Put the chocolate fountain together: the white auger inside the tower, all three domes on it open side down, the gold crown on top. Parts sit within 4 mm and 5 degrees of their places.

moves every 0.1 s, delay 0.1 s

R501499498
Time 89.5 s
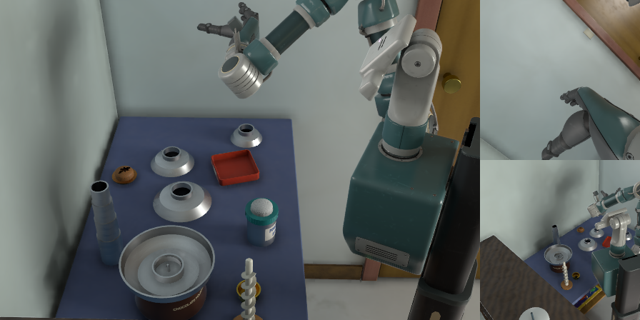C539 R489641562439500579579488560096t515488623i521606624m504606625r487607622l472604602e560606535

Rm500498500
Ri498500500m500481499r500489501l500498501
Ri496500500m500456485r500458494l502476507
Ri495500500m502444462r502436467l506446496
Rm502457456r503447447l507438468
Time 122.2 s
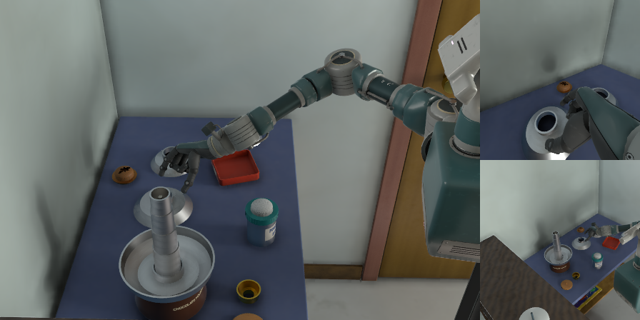C539 R454741533451573453431500572051t515502624i515591625m506544574r490541566l479539560e565687577

hold
hold
hold
hold
R498504496
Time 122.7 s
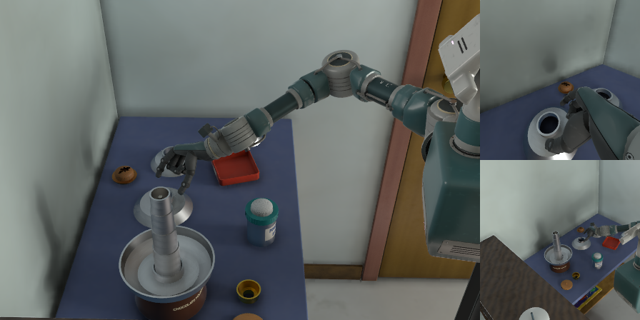C539 R453741533451573453431500572051t515502624i515591625m506544574r490541566l479539560e565687577

R496508493
R495510492
R495508493
R496507494
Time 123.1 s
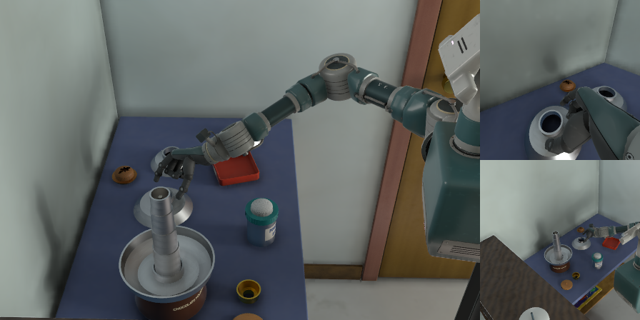C539 R451745530451573453431500572051t515502624i515591625m506544574r490541566l479539560e562690574

R496507493
R496507494
R497505495
R499503496
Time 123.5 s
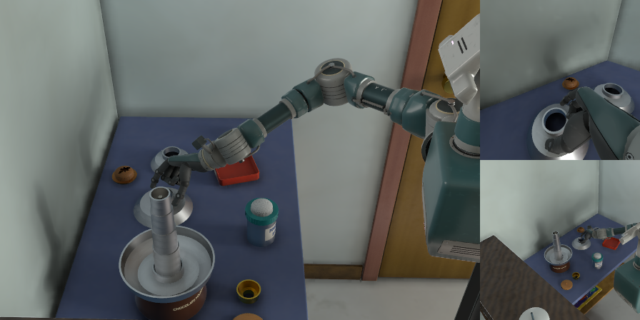C539 R449748529451573453431500572051t515502624i515591625m506544574r490541566l479539560e560692573

hold
hold
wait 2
R500499499t500506500i500495500
R499498499
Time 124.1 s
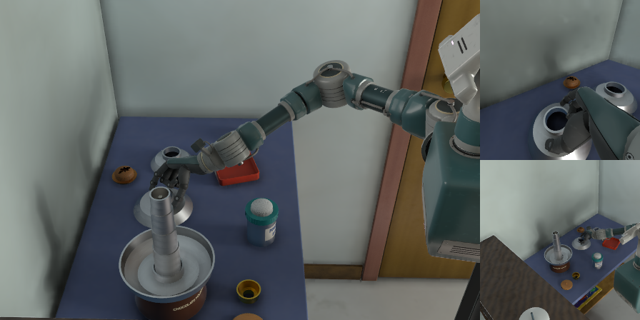C539 R449749528451573453431500572050t515503624i515590625m506544574r490541566l479539560e560692572

R499498499i500495500
Rt500505500i500495500
Rt500505500i500495500
Ri500495500
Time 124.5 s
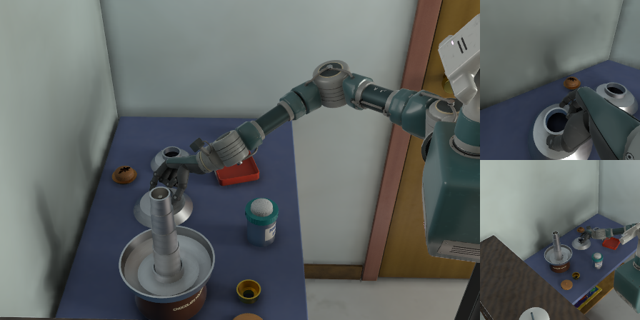C539 R448748528451573453431500572039t515510624i515583625m506544574r490541566l479539560e559692572

Rt500504500i500495500
Rt500499500i499500500
Rt500503500i500496500r500500499l500500499
Rt501508500i501492500m500500498r500500497l500500498
Rt501512499i501488499m500500497l500500497
Rm500500497r500500497
Rt501513499i501488499m500500497r500500497l501501497
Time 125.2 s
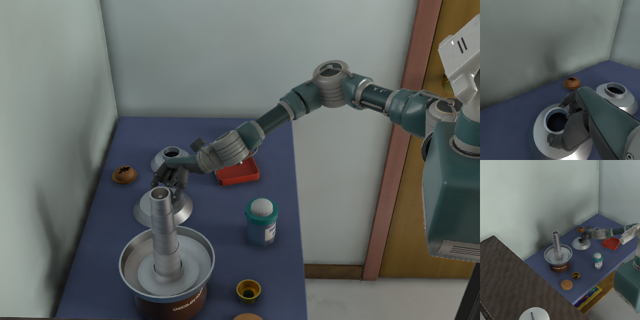C539 R448748528451573453431500572036t515512624i515580626m506544572r490540564l479540558e559692572

Rm500500497
R501498499m500500497r500500497l501501498
R501491498t500512499m500500497r500500497l500500498e498491500
R501481497500499500500e498486501
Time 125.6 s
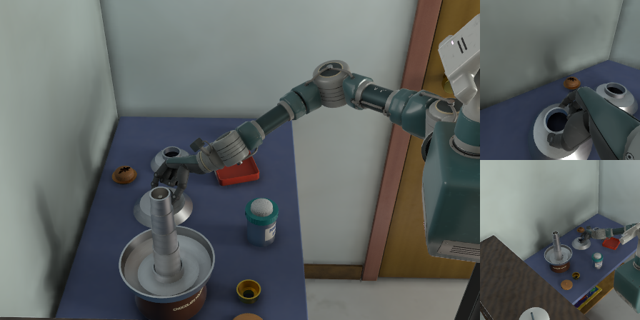C539 R448747528451573453431500572035t515512624i515580626m506544568r490540560l479541554e559691572

R501468494m500500497r500501497l500500498
R502458490500499500500
R503451484500498500500m500500497r500501498l500501498
R504449480500498500500
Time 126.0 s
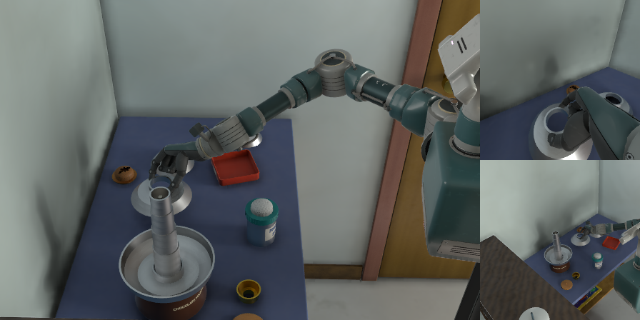C539 R449734525452573452430500571035t514512624i515580626m507544565r490541558l479541553e559685573

R504449478500498500500
R504450478500497500500t502512499m500501499r500501499
R503450477500497500500e494474493
R504450476500497500500e495472492
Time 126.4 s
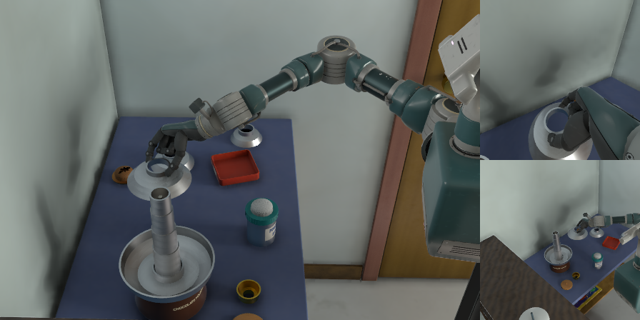C539 R450709515454573450427500568035t515512624i515580626m506545563r490542556l478541551e558672572

R505451475e495475491
R505452474500498500500
R504452473500497500500
R505453472500497500500
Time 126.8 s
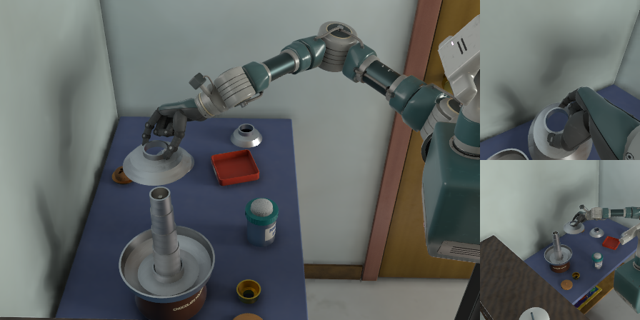C539 R452691505455573449425500566036t515512624i515580626m506545563r490542556l478541551e556663568

R506455469500497500500
R506457466500497500500
R506461462500498500500
R507466459500498500500
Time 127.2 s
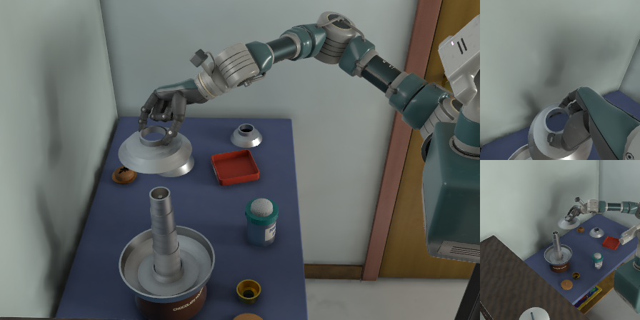C539 R454672492458573447422500562036t515512624i515580626m506545563r490542556l478541551e553654561

R509474454
R509483450500498501500
R509492449500497501500e487488471
R509500453
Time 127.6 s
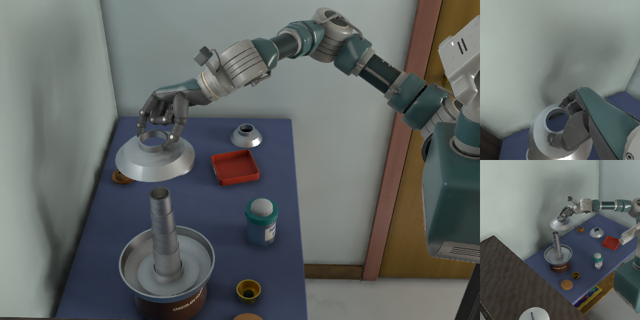C539 R458663469459573446420500560036t515512624i515580626m506545563r490542556l478541551e546645547

R508509461500499500500
R506517471500499500500
R503521484
R502522494
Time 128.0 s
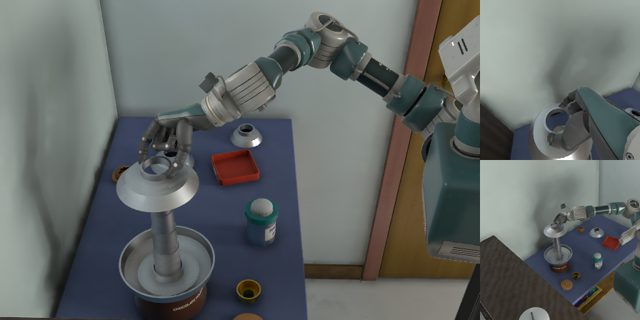C539 R460669457460573445419500559036t515512624i515580626m506545563r490542556l478541551e542646540

R502517498
R502512499
R501505499
hold
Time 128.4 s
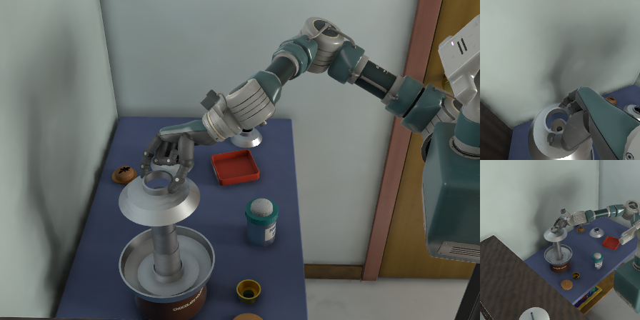C539 R460675457460573445419500559036t515512624i515580626m506545563r490542556l478541551e541648540

hold
hold
hold
R502505498
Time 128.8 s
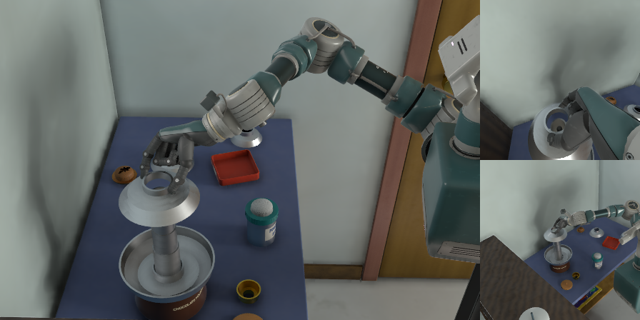C539 R460675457460573445419500559036t515512624i515580626m506545563r490542556l478541551e541648540

R503512497
R502521497501500499500
R501529498
R501534498
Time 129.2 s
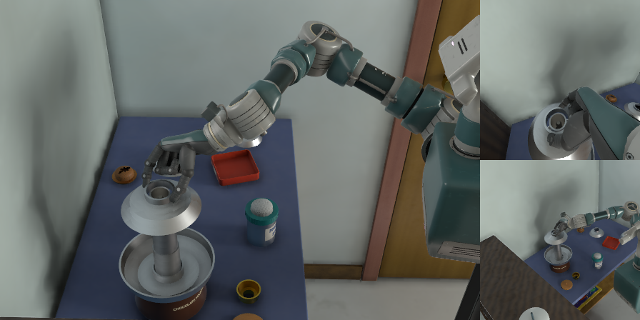C539 R460681456460574446419500559036t515512624i515580626m506545563r490542556l478541551e540650541

R502536499
R502529499
R501521499
R501514499
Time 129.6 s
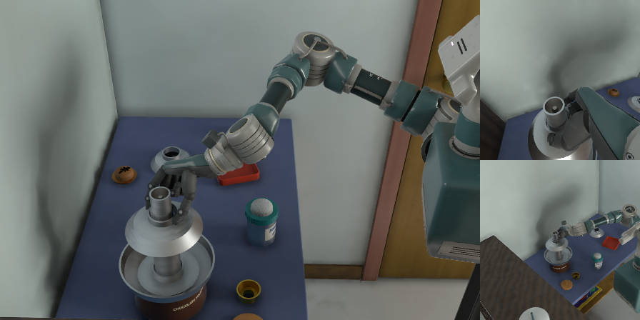C539 R461695456460574445419500559036t515512624i515580626m506545563r490542556l478541551e538657541

R501511499
R501506499
R501502499
hold
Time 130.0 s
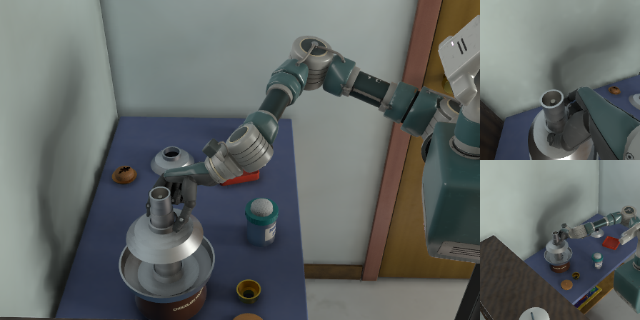C539 R461699456460574446419500559036t515512624i515580626m506545563r490542556l478541551e538660542

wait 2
R501500499
R500502499
R500505499500500501500
R501505499
R501505499
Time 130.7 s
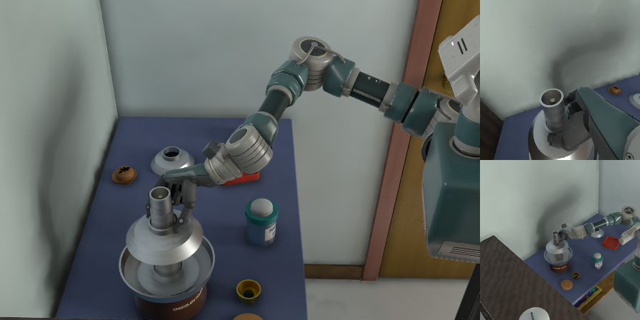C539 R460701456460574446419500559036t515512624i515580626m506545563r490542556l478541551e537661542

R501505499e500500500
R501505499
R501504498
R501505499
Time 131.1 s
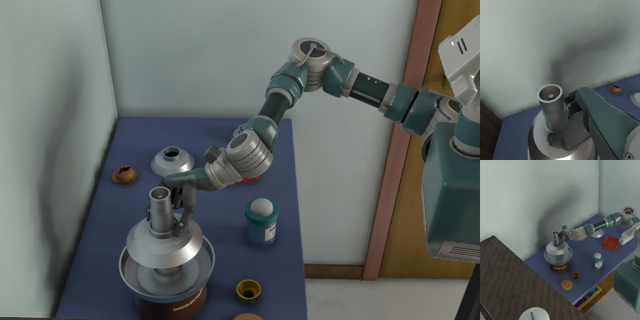C539 R460703456460574445419499559036t515512624i515580626m506545563r490542556l478541551e537661542

R501505499
R501505499
R501505499
R501505499
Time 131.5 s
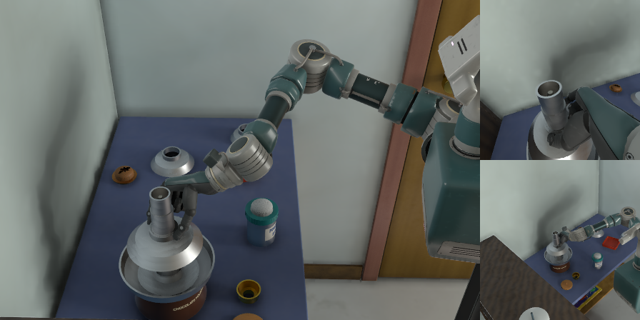C539 R460705456460574445419499559036t515512624i515580626m506545563r490542556l478541551e537662542

R501505499
R501504499
R501504499
R501505499
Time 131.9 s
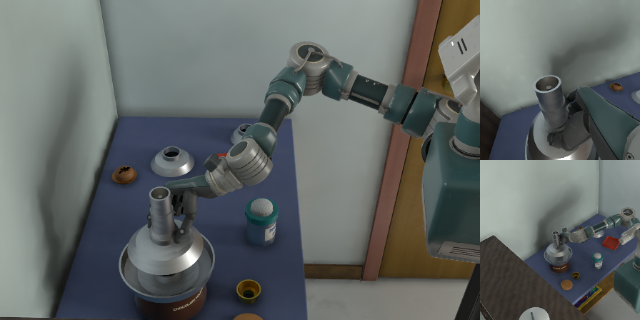C539 R460708457460574445419499559036t515512624i515580626m506545563r490542556l478541551e537664542

R501505499
R501505498
R501505498
R501505499
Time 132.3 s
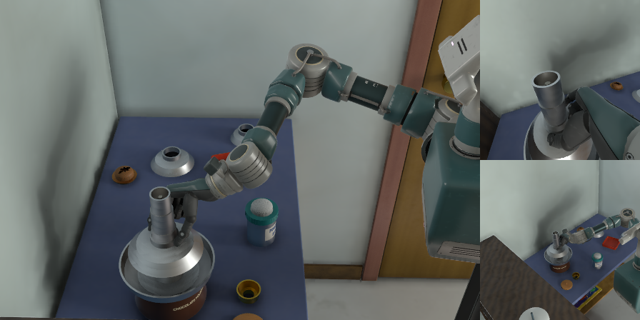C539 R460710456460574445419499559036t515512624i515580626m506545563r490542556l478541551e536665542

R501505499
R501505499
R501505499
R501505499
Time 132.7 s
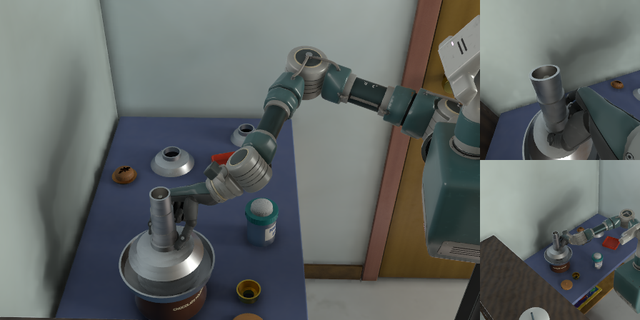C539 R460713456460573445419499559036t515512624i515580626m506545563r490542556l478541551e536667542

R501505499
R501503499
R501501499
hold
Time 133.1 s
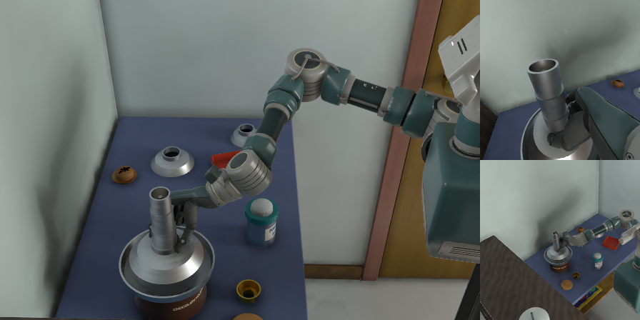C539 R460714457460573445419499559036t515512624i515580626m506545563r490542556l478541551e536668542

Rt500512499r499501499
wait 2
Rt500506500i501494500
R501499499t501500500i500499500r501500500
Rt500499500i500501500
R502498499t500498500i500502500
R502498500t500498500i500502500
R502497501t500497500i500503500
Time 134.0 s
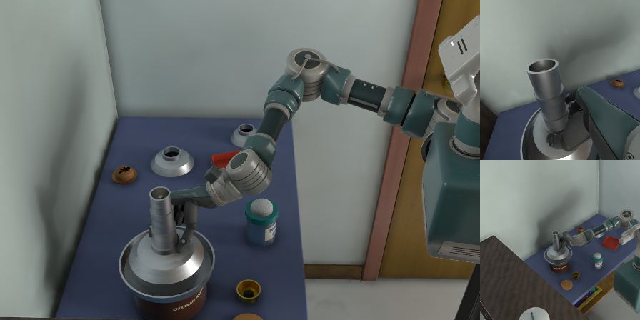C539 R461714457460574445419499559039t515510625i516582626m506545563r491543556l478541551e536667542

R504496504t500494500i500507500m500499504r500498504l500498502
R507493509m500499506l501497503
R512490521r500497504l500498505
R515489533m500500506r499499505
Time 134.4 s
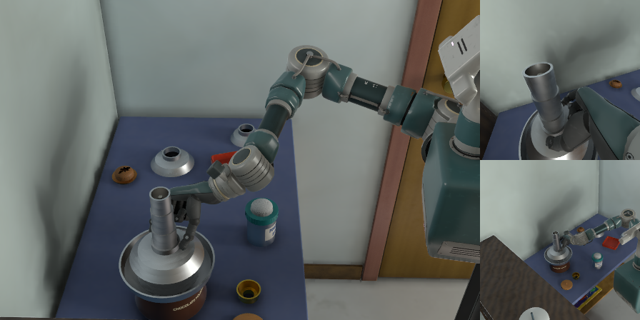C539 R463712460460573445419499559047t515505625i516589626m506544567r491541559l479539554e539666547

R513494544m500500506l500500503
R509500550500501500500e527499537
R506505552501507499500r500500502l501500502
R505507550501514499500r500500502
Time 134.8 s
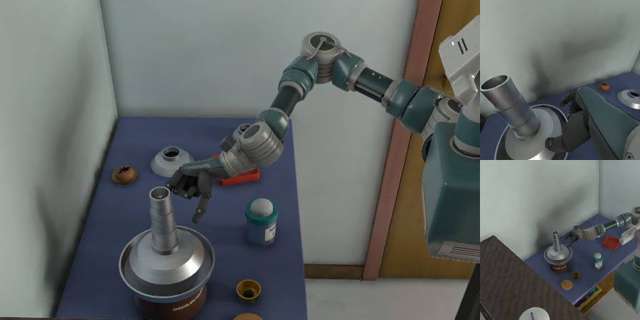C539 R467710480458573446420499561048t515504625i516589626m506544574r490540563l478539557e550665563

R503510549501516499500l501500502
R502510550501515499500r500500502
R501511551500513499500l500500501e519505518
R500512551500513499500
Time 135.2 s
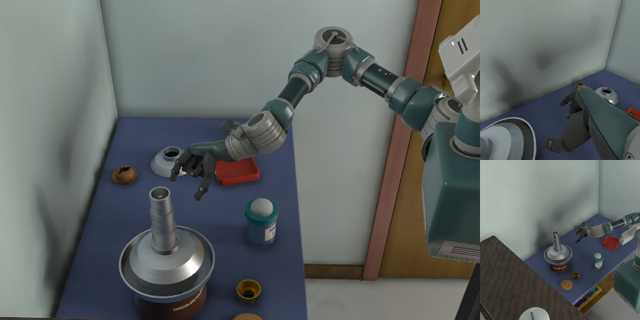C539 R468714503449575457436500577048t515504625i516589626m506544574r490540566l479539559e558668571

R500512551501512500500
R499512550501512500500
R499513550501512499500
R499513550501512499500e514505510
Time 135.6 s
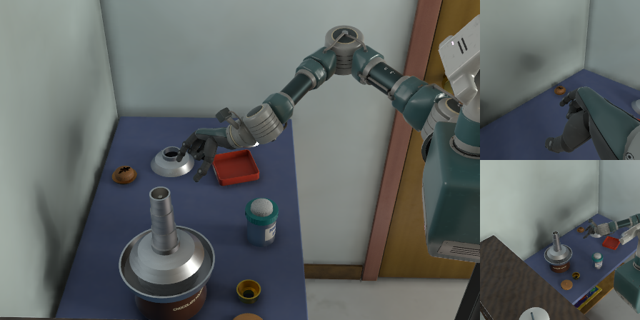C539 R467719523443575466449500586048t515504625i516589626m506544574r490540566l479539560e564670576

R499514550500512499500e512505508
R498513549500513500500e509506506
R497515549501515500500
R496515548501516499500
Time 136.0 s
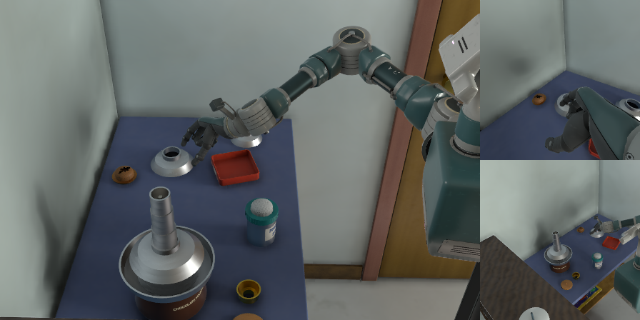C539 R466726549438576479468500595048t515504625i516589626m506544574r490540566l479539560e570673581

R495516544501514499500
R493516540500511500500
R492518534500508500500
R491517528501506500500
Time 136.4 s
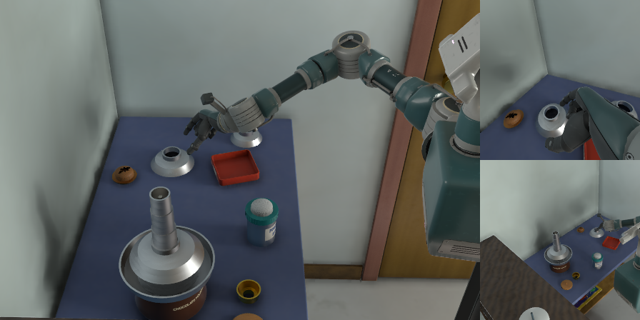C539 R463734568436576491486500599048t515504625i516589626m506544574r490540566l479539560e570677580

R491515517501504500500
R492511507500503500500
R496506501500502500500
hold
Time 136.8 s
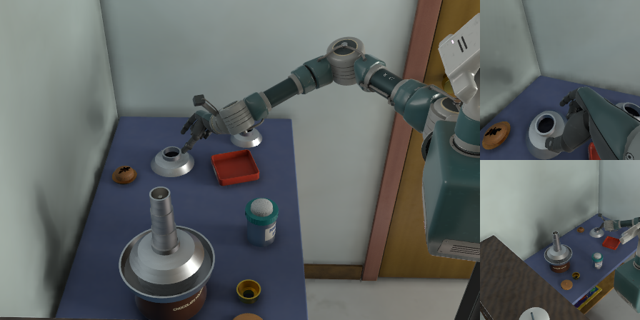C539 R459740575436577495492500600048t515504625i516589626m506544574r490540566l479539560e566680578

hold
hold
hold
R496504497
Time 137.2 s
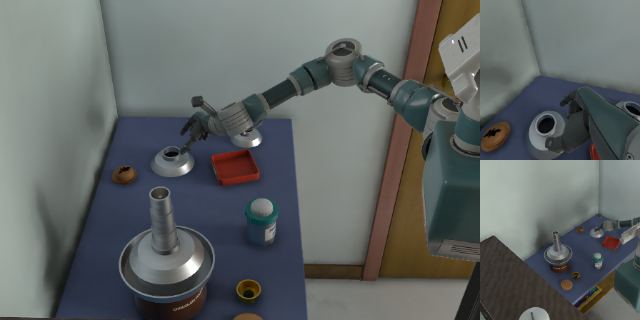C539 R459740575436577495493500600048t515504625i516589626m506544574r490540566l479539560e566680578

R491510496
R489513496
R489512497
R491510497
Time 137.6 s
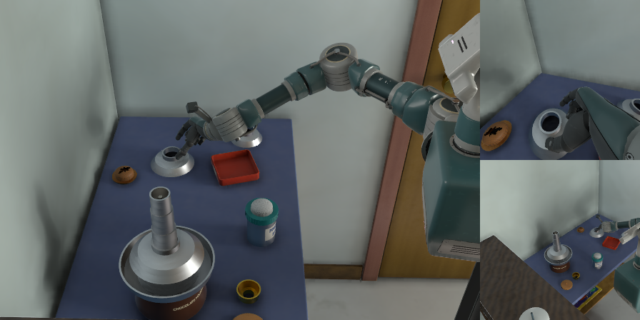C539 R454745574436577495492500600048t515504625i516589626m506544574r490540566l479539560e562683575

R493508498
R494507498
R495507499
R497504499
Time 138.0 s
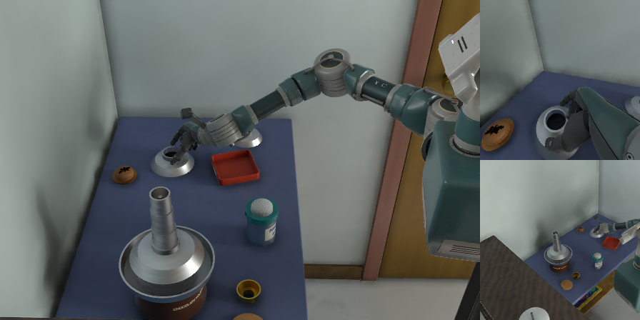C539 R451749574436577495492500600048t515504625i516589626m506544574r490540566l479539560e559685573

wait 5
Rt500502500i500499500
Rt500504500i500497500
hold
Rt499504500i499497500
Rt499504500i499497500
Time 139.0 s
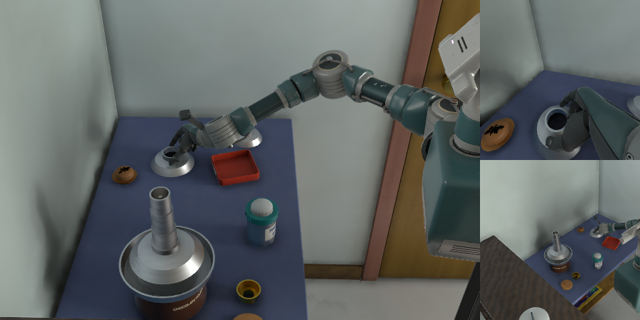C539 R451750574436577495493500600043t515507625i515587626m506544574r490540566l479539560e559685572

hold
Rt500503500i500497500
Rt500503500i500497500
Rt500503500i500497500
Rt500503500i500497500
Rt500503500i500496500
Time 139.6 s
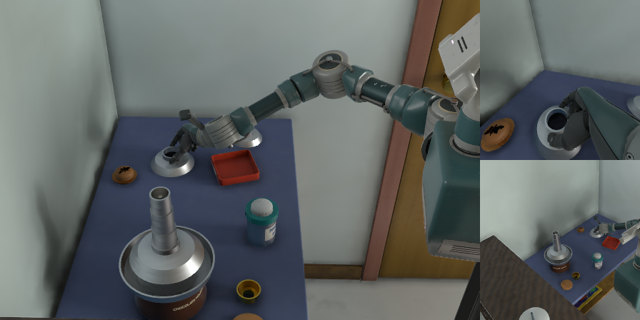C539 R451750574436577495493500600035t514513625i515581626m506544574r490540566l479539560e559685572

Rt500503500i500495500
Rt500504500i500495500
Rt501502500i501497500
Rt501507499i501493499m500500498r500501498l500501498
Rt501511498i501489498m500500497r500500497l501500497
Rt501512498l501501497
Rt501513498i501488498m500500497r500500497l501501497
Rm500500497r500500497
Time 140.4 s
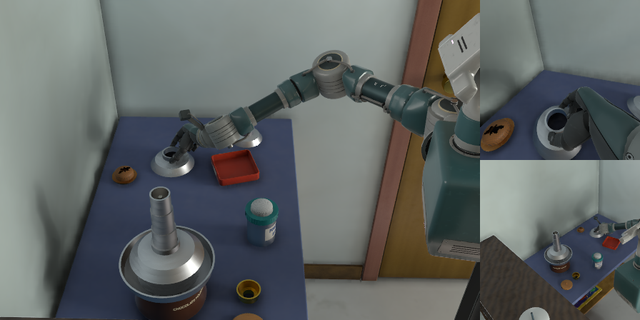C539 R451750574436577495493500600031t515515624i515578625m506544571r490540563l479540556e559685572

Rm500500497l500500498
Rm500500497r500500497l500500498
R501498499
R501491498m500500497r500501497l500501498
R501482497500499500500e502488502
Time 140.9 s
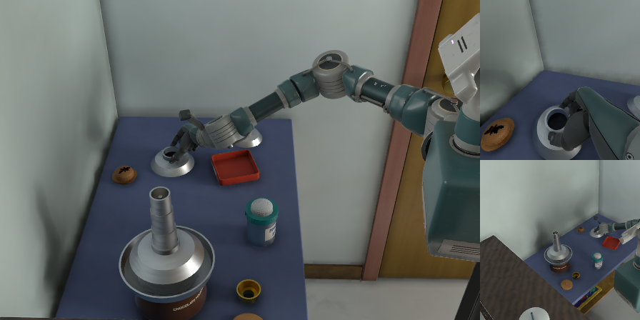C539 R451750574436577495492500600031t515515624i515578625m507544567r490540560l479540554e559685572

R502470490500497500500t500512499m500500497r500501498l500501498
R502461482501495500500
R503457474500493500500
R503457470500492500500m500501499r500501499
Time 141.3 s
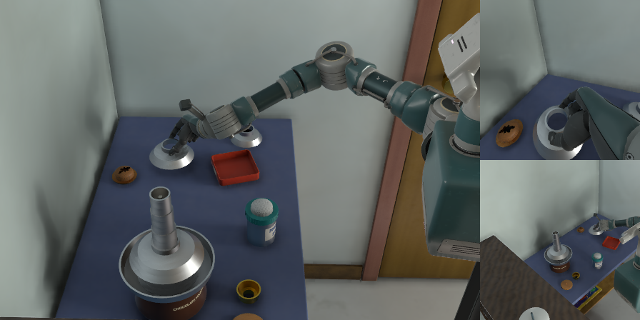C539 R451736569436577492487499599031t514515624i515578625m507544564r490541557l478541552e561677574

R503458467500490500500
R503459465500489500500
R503459464500490500500r499501499
R503461463500491500500
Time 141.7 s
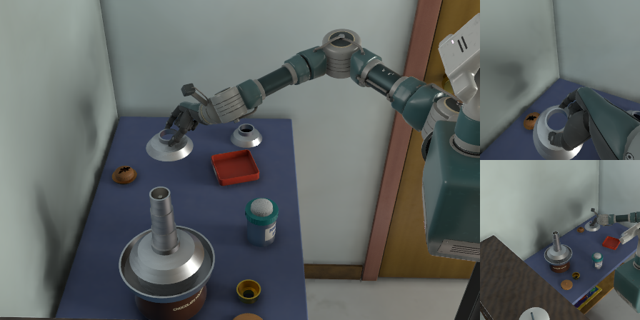C539 R452718554438577483473500596032t514515624i515578625m507545563r490542557l478541551e563669575

R503462461500491500500
R503462461500491500500e497480493
R503463460500491500500
R503464460500491500500
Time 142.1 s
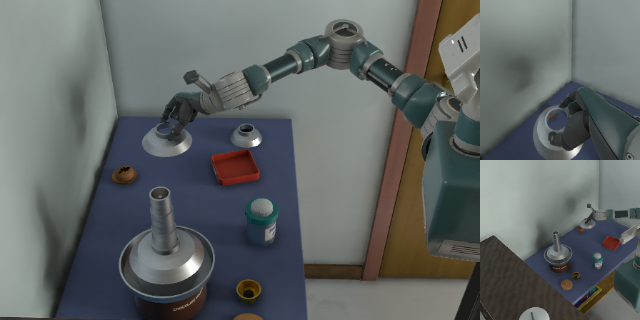C539 R453702538441577475460500592032t514515624i515578625m507545563r490542556l478541551e561661572

R503465459500491500500
R504466458500490500500
R504468456500490500500
R504470456500491500500
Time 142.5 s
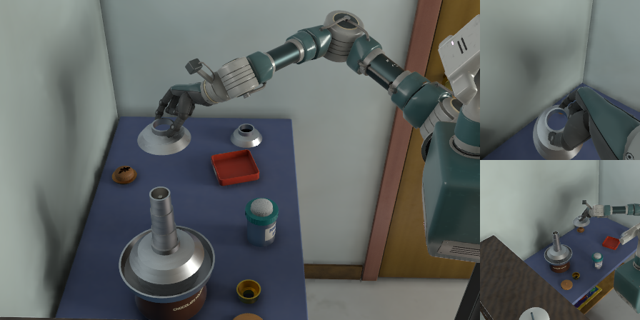C539 R455687520446577467447500585032t514515624i515578625m507545563r490542556l478541551e558655567

R504470455500492500500
R504472454500492500500
R504473453499492500500
R504476453499492500500e489485477
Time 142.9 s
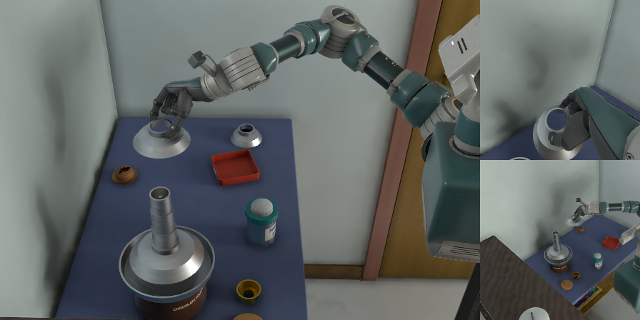C539 R456675500450577460437500578032t514515624i515578625m507545563r490542556l478541551e552648558

R504478452500491501500
R504479450500491501500
R504480450500492500500
R504482450500491500500t502513498
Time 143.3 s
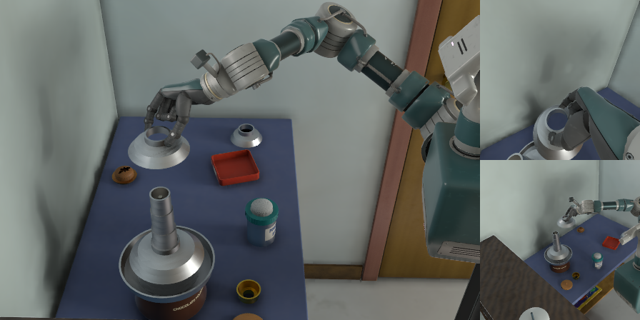C539 R458666479455577454428500569032t514515624i515578625m507545563r490542556l478541551e548643547

R504489453500491500500
R504499459500491500500
R503512469
R502522480500498501500
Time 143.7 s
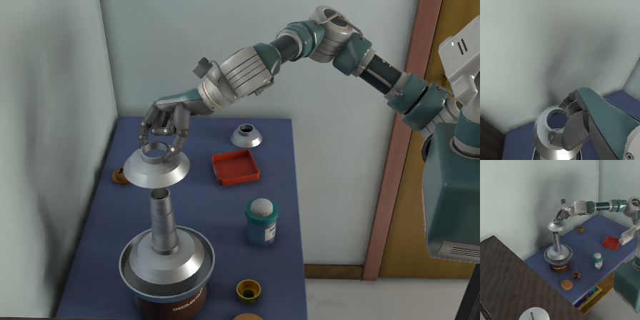C539 R459662462462577449420500560032t515515624i515578625m507545563r490542556l478541551e544641539

R502525489
R502523495
R502518498
R501512499
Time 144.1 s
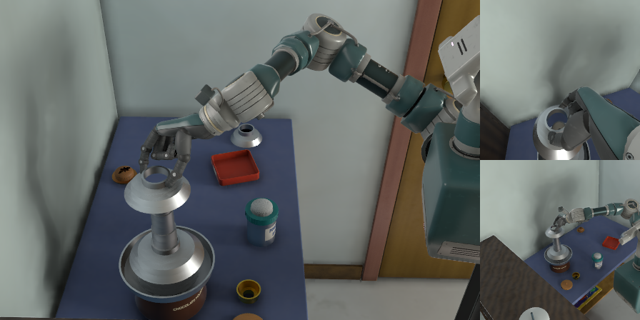C539 R460673456462577448419500559032t515515624i515578625m507545563r490542556l478541551e541646538

R501505499
hold
hold
hold
hold
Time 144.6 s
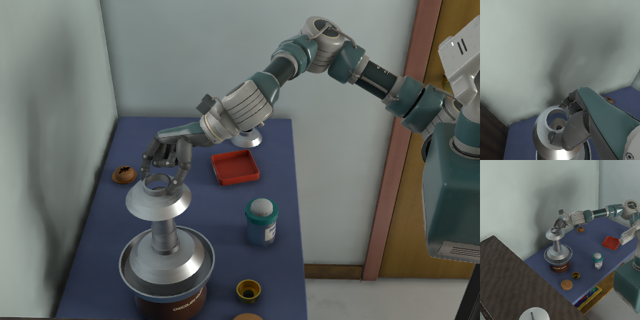C539 R460675456462577448419500559032t515515624i515578625m507545563r490542556l478541551e541646538

R502504499500500499500
R503509499501500499500t500512499
R503514499
R502517498
R501517499
